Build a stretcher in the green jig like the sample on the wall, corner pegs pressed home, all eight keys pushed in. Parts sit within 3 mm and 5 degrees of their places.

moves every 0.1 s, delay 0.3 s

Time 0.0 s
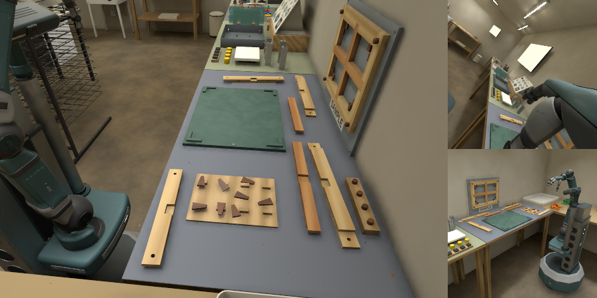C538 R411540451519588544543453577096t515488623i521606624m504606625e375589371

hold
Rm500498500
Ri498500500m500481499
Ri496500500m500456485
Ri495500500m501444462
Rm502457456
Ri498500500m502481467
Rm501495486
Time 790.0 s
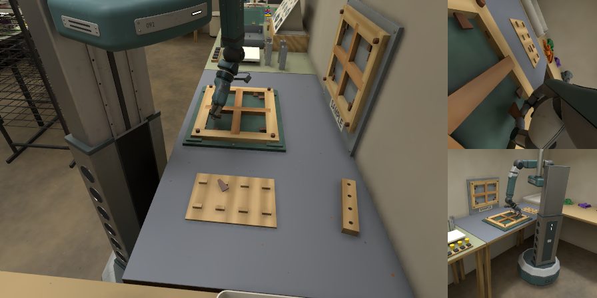C538 R491632467465594505486500401002t518534606i518557607m507544566e497496474

hold
hold
hold
R498501493498499504500
R497503486496497509500
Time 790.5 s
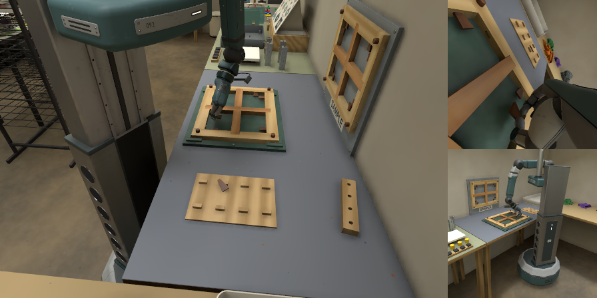C538 R491632467465594505486500401002t518534606i518557607m507544567e497496474

R496505483495496511500
R496505484495497512500
R496505488496497509500
R496505493498497506500
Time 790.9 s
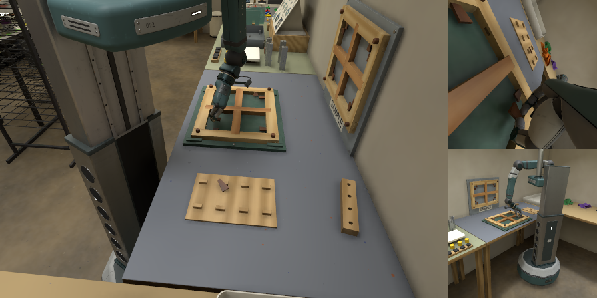C538 R489633462455589499490494401002t518534606i518557607m507544567e499500472

R497505497500497504500
R498505498500498503500
R499503499500499502500
hold
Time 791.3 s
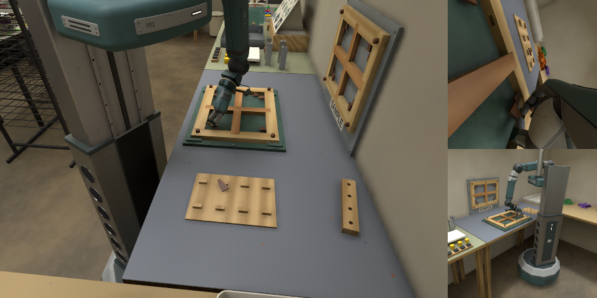C538 R487635458446584495495490401002t518534606i518557607m507544567e500506471

hold
hold
R499500500500500498500
R499500500501501497500
R499500500501501496500
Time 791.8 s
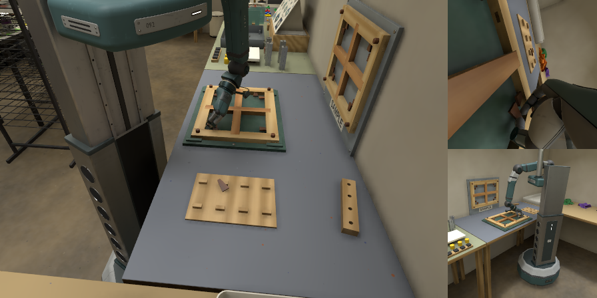C538 R487636458444583494496490401002t518534606i518557607m507544567e500507471

R499501500500501496500
R499501500500501497500
R499500500501501497500
R499500500501501497500
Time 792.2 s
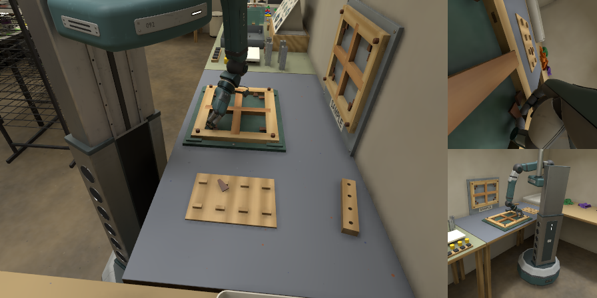C538 R487636458449586495494491401002t518534606i518557607m507544567e499506472

R499500500
hold
hold
Rm500500501
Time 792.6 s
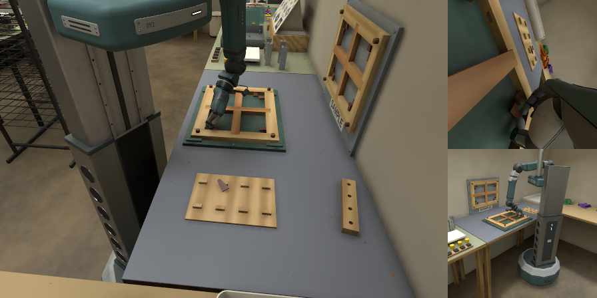C538 R486636458452587497492492401002t518534606i518557607m507544567e499505472

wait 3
R500501500m500500501
Rt499501499
Rt499501500
Rm500500501
Ri500498500m500500502
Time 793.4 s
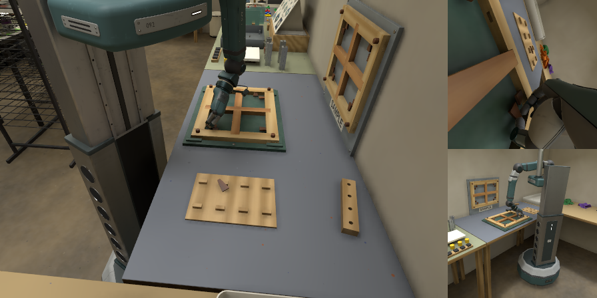C538 R487637458452587497492492401002t518534606i518557607m507544568e499505472

Ri500499500
Ri500499500
hold
R500500500500500499500t501501500m500500501
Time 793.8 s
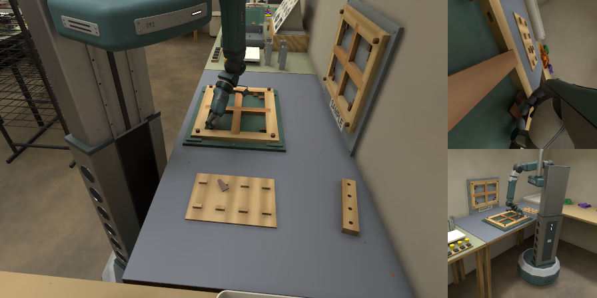C538 R487637458452587497492492401001t517534607i519557608m507544569e499505472

R500499500500501498500
R499499500500501498500
R499499499500501497500t500501499i500499500
hold
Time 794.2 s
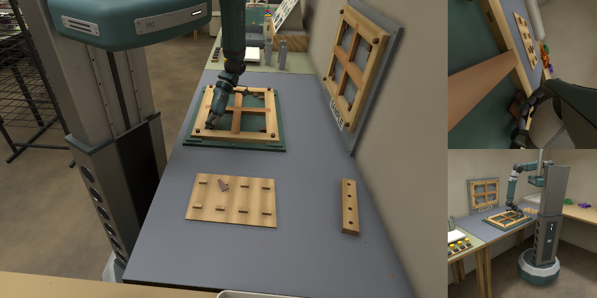C538 R487637458453588497492492401001t517534607i519556608m507544570e499504472

R499500500500501498500
hold
R499500500
hold
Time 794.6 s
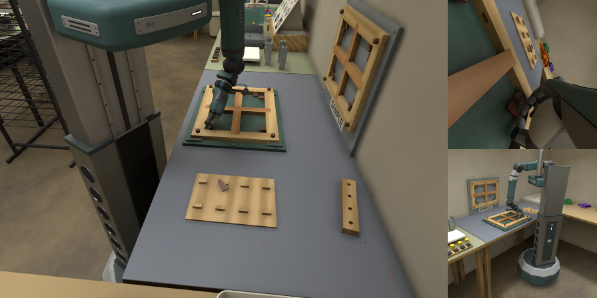C538 R486636458455589498490493401000t518535606i519556608m507544571e499503473

hold
R500499504501499500500
R501498508502498499500
R502498512504498498500
R503499512505498498500
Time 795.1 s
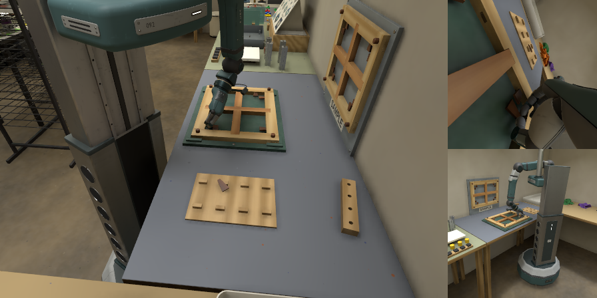C538 R486636459456590498490493401000t518535606i519556608m507544571e498503473

R502500508503498499500
R500500503501499500500
R500500500
hold
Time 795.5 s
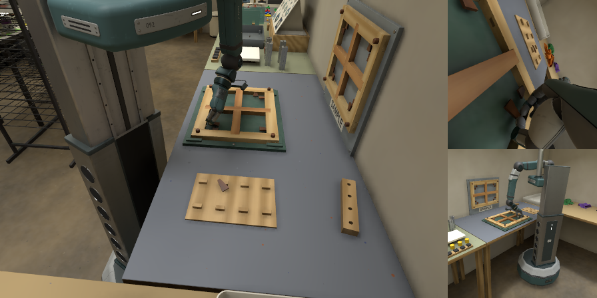C538 R487636463458591501493498400000t518535606i519556608m507544571e497501474

hold
hold
R499500495500500501500
R498500490500500502500
R497499488500499503500
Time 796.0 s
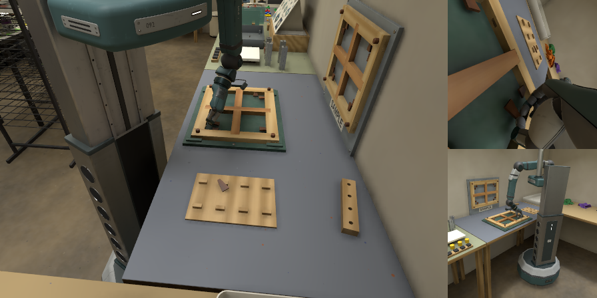C538 R487636464458591501494499400000t518535606i519556608m507544571e496501474

R496499489
R496499492500499501500
R496499495t500504501i500496500m499500504
R497499497i501495500
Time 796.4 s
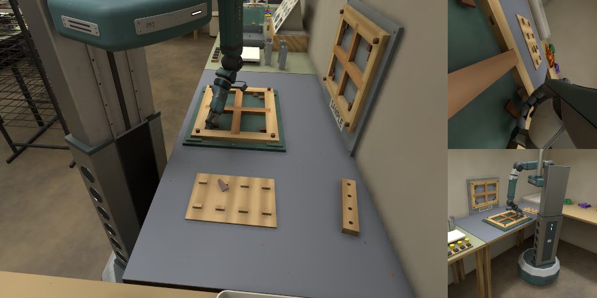C538 R486636460455589501494498400000t518535606i519556608m507544571e498501473

R499500499t500504501
Rt500504500m500500501
Rt500504500
Rt500501499i500498499
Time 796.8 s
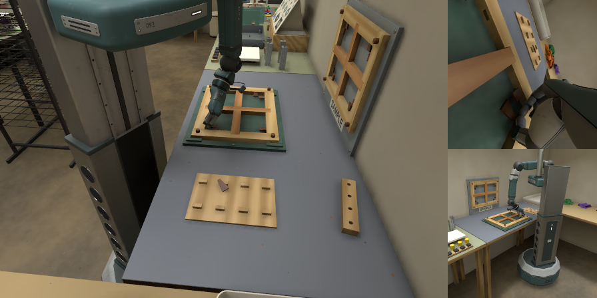C538 R485635458455589501495499400000t518538607i519553608m506543574e498500473

Rm500500499
Rm500500498
R501497500i500499499
R503491500500501500500t500499500i499502500m500500499
R505486501500502500500t500496500i499507500m500500501
R505483502t500495500i499508500m500500502
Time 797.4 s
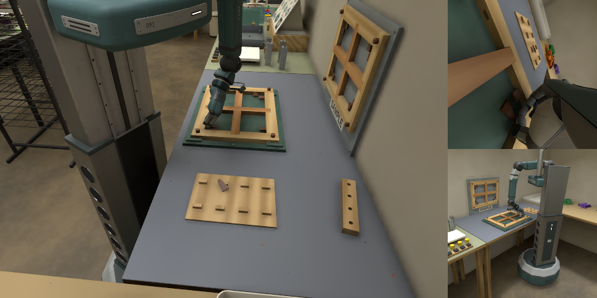C538 R485635458455589501495499400000t517539607i519551608m506543573e498500473

R503486502
R501493501
hold
hold
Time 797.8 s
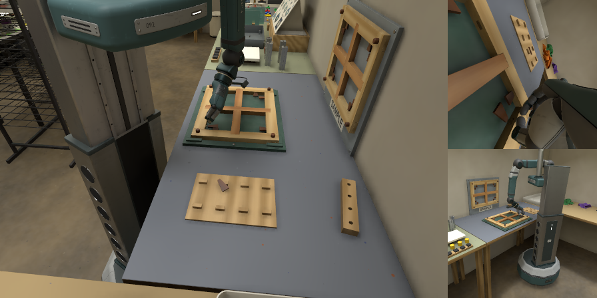C538 R487629459455589502493499400001t517535606i518559608m506543574e499494473

hold
Ri500501502
Rt501493508i498509510
Rt501481516i497526517
Rt500465517i497535514
Rt498462509i499532506
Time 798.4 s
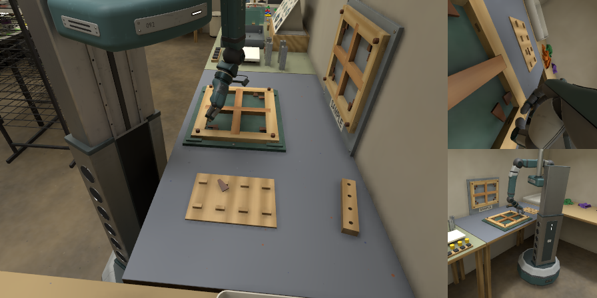C538 R487629459455589502493499400003t517534607i518560609m506543574e499494472

Ri500522499
Rt498485498
hold
hold
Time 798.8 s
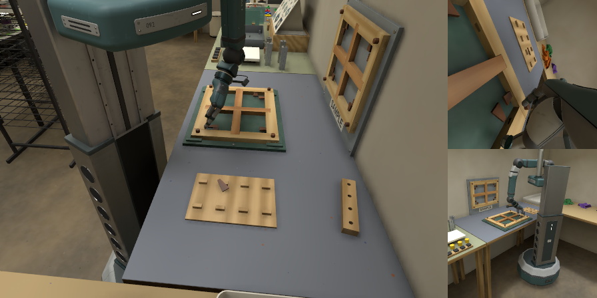C538 R487629459455589502493499400059t517497625i515599625m506543574e499494473

R501498500500503497500t499515501i500490501
R502497500500505494500t500512502i500489502
R503496500499506493500t500514501i500486501
R503496500499506494500t500511500i500487500
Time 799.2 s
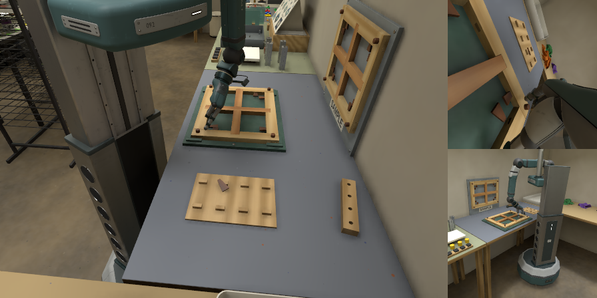C538 R487629459455589502492498400072t515488623i515605624m506543574e499493472

R503497501500506494500t500510500i500488500
R503497501500506493500t500510500i500488500
R503497500499507493500t500510500i500488500
R503497501499507494500t500509500i500488500
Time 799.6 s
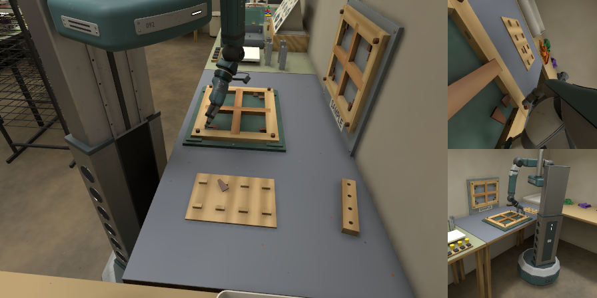C538 R489627459464593505484499401045t515506625i515587625m506543574e499490472

R503497500500506494500t500509500i500488500
R502497500500506494500t500509500i500495500
R502497500500507494500t500509500i500495500
R502498501500506494500t501511498i502487497m500500499
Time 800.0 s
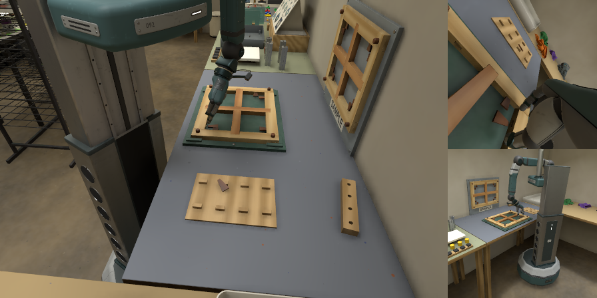C538 R490626459474596507474500403027t515517625i515573625m506543574e499487472

R501500501t500504500i500497500m500501500
R499503500500501499500t501515496i502486496m500500499
R498505500t500499500i499505501m500500501
R498505500
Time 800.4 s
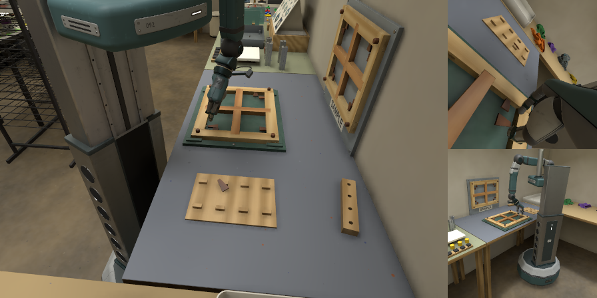C538 R492625460483598508466502406010t516528624i516562624m506543574e499485472

R499504500500500500500t499493502
R499504500
R498504500
R498504500500499500500
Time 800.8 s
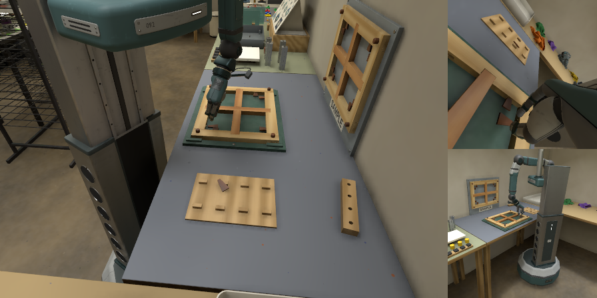C538 R491627460483598508466502406007t516531623i516563625m506544574e498487473

R498504500
R498504500
R499504500
R499504500
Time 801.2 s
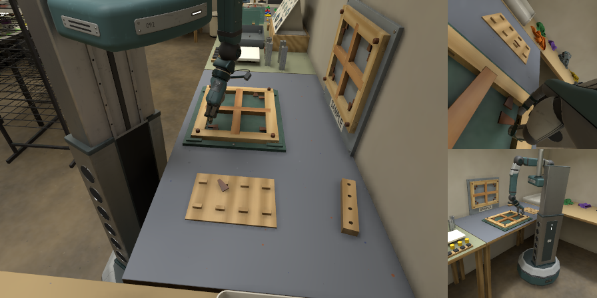C538 R490629460483598508466502406012t515527625i515566625m506544575e498488473

hold
R499501500500500500500
hold
hold
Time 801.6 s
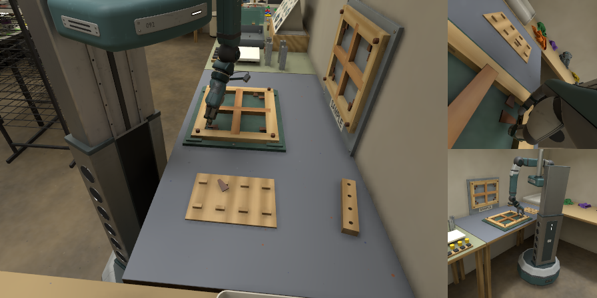C538 R490631460484598508467502406012t515527625i515566625m506544575e497490473

R500504500
R499507500
R499507500
R500506501
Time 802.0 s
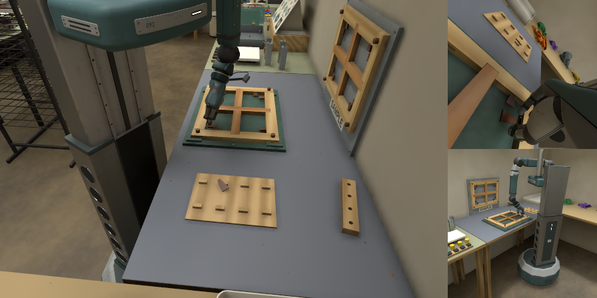C538 R490631460484598508467502406012t515527625i515566625m506544575e497491474

R501503501
R502501502
R504500503
R505500502501500501500
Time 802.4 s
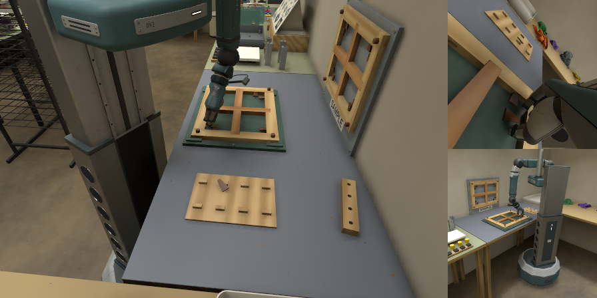C538 R490634460484598508467502406012t515527625i515566625m506544575e497494474

R505500502
R505500503500500501500
R505500506
R504500508
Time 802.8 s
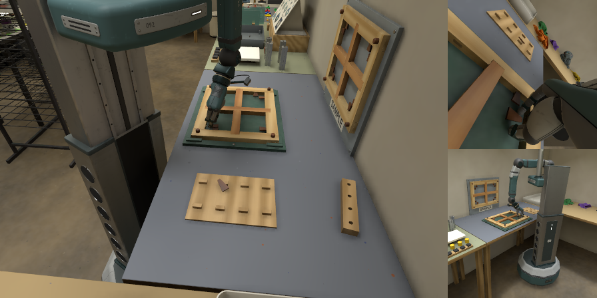C538 R491634461483598508467502406012t515527625i515566625m506544575e498494473

R503500509500500499500
R501498508
R501493504500499500500
R501488499501498502500
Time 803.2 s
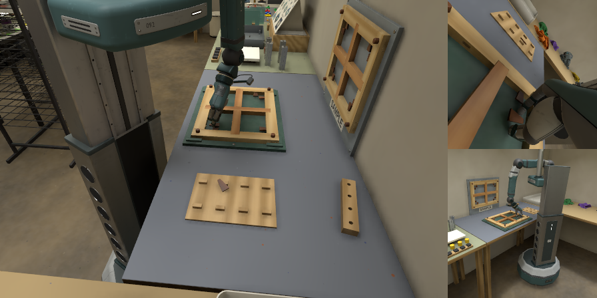C538 R493634464482598508467502406012t515527625i515566625m506544575e498495473

R500482497
R500479498
R500486500
hold
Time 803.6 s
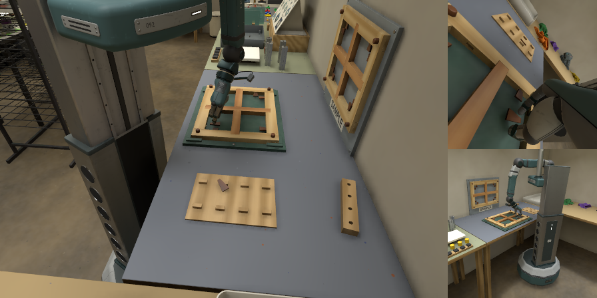C538 R494630465481598508468502405012t515527625i515566625m506544575e498490473

hold
R500500500
R499501499
R500511498501498502500
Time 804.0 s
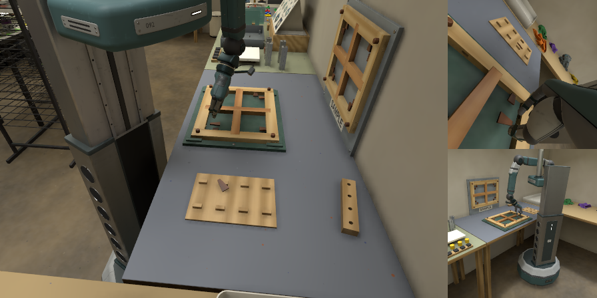C538 R494626465481598508468502405012t515527625i515566625m506544575e498487473

R501521498501497504500
R501521498500497503500
R500514500
R499507503
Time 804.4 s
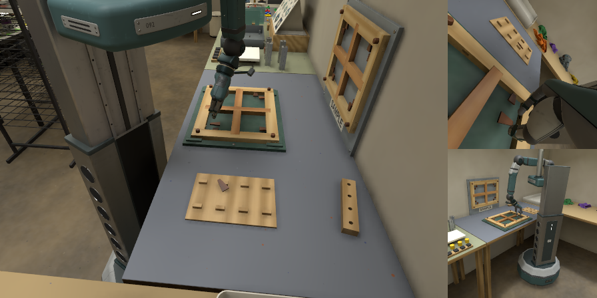C538 R494629464479597509470502405012t515527625i515566625m506544575e499491472

R499502506
R500500507500500499500
R500498507500500498500
R500493502
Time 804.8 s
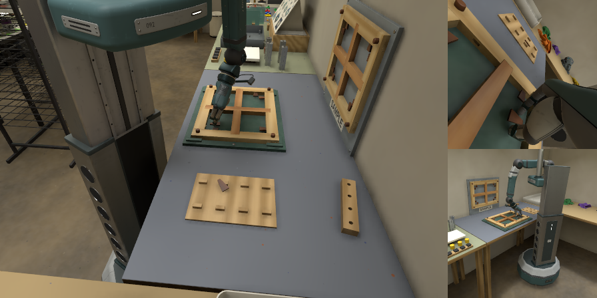C538 R494634465477597508472501404012t515527625i515566625m506544575e499496473

R500486498500500500500
R501480498
R500478499
R500486500
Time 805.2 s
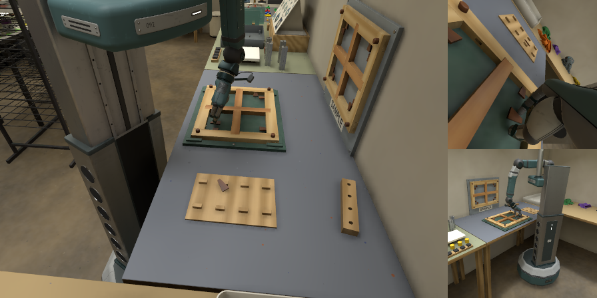C538 R494632467479597508472502404012t515527625i515566625m506544575e498493473

R500495500
hold
hold
hold
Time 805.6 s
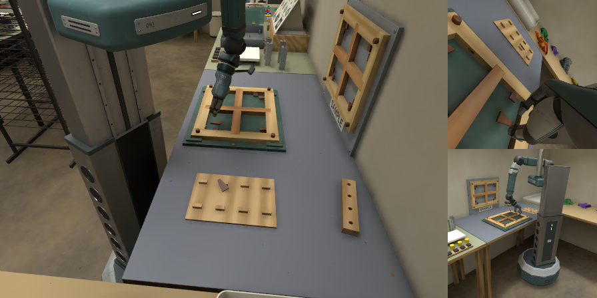C538 R494625467478597508472502404012t515527625i515566625m506544575e498487473

Rt500496501i499506502
Rt500484502i499519503
Rt500471500i499531500
Rt500466498i500532497
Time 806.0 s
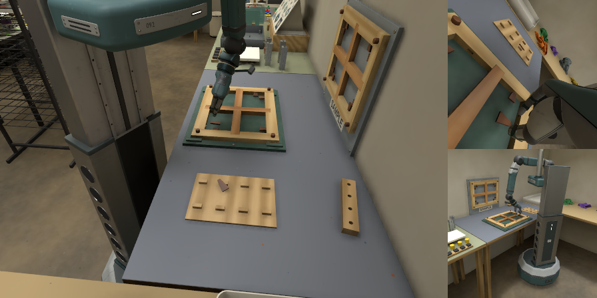C538 R494625467478597508472502404014t515527625i515567626m506544575e498487473

Rt500474497i501522496
hold
hold
hold
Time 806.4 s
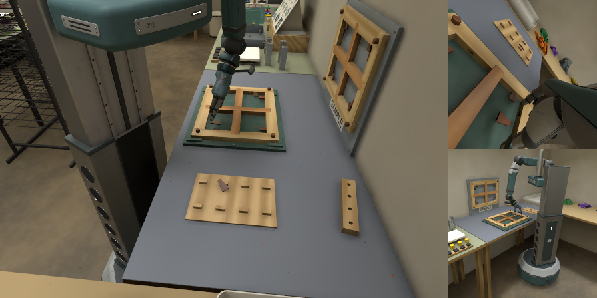C538 R494625467478597508472502404065t515493624i515602625m506544575e498487473

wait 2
R499502499t500515501i500487501
R498505499500499500500t500518498
R497507499t500516496i500488500
R498507499t500512489i500489489
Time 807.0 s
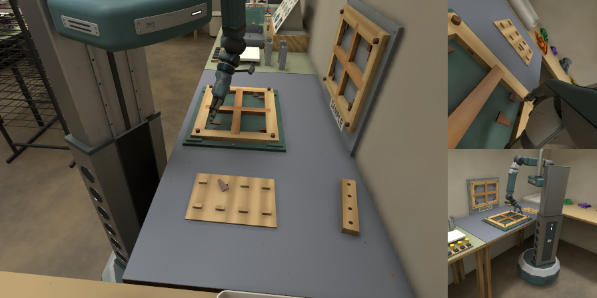C538 R494625467478597508472502404071t515488623i515604624m506544575e498487473

R498506498499499501500t501511485i500488483
R498506498t501512488i500490484
R498506499t501513492i501491491
R498506499t501510497i502490497
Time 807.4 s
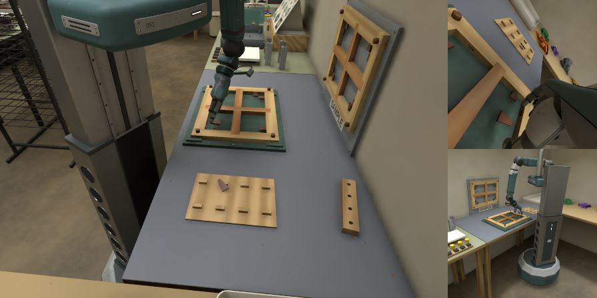C538 R493628466478597508473501404043t515508619i515588624m506544575e497489474

R498505499t501505499i501493500
R499504500t500501500i500495500
R500504500t500499500i500497500
R500504500
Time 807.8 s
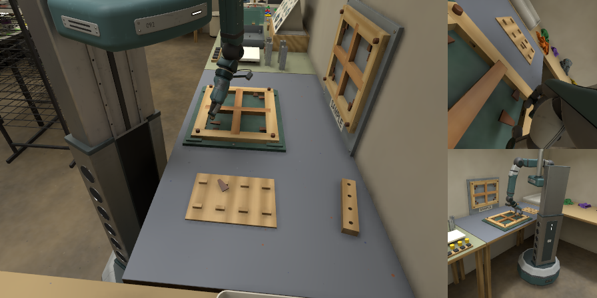C538 R492630466477597507474500404021t517523607i516573608m506544575e497492474

R500503500t500502500
R500503500t500502499i500497499m500500499
R500503500t501509497i502490496m500500497
R500503500t500503499i500497499m500500499
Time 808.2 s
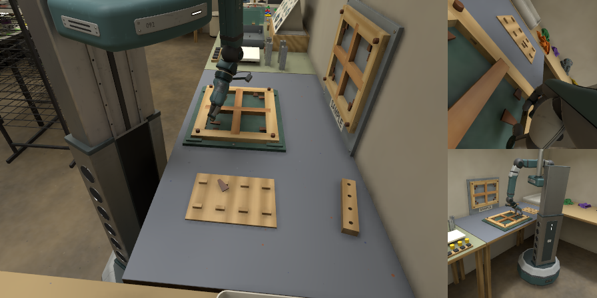C538 R492632466477597507474500404017t517524607i517568608m506544575e497494474

Rt500500501i499502501m500500501
hold
hold
Ri500501500
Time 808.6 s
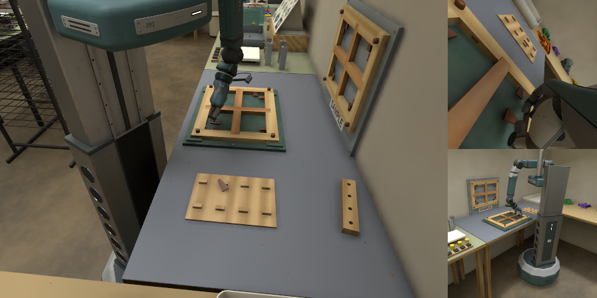C538 R492634466477597507474500404009t517529605i518562606m506543573e497495474

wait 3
R500501499
R499503499
R499505499
R499506500
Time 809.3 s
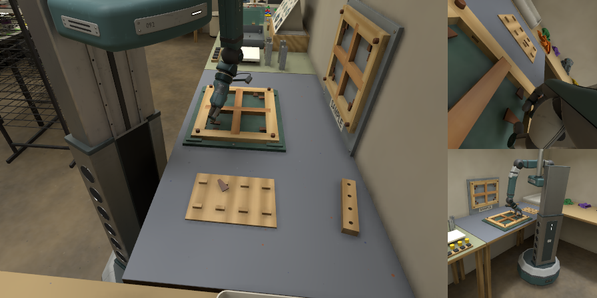C538 R492634466477597507474500404013t517527607i517567607m506543574e497496474

R500506500
R500508500
R500510500
R500507500
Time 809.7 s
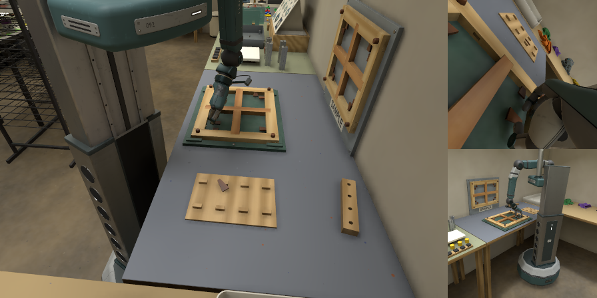C538 R492636466477597507474500404013t517527607i517567607m506543574e497498474

R500502500500500500500
hold
hold
Rt501505500i501496501
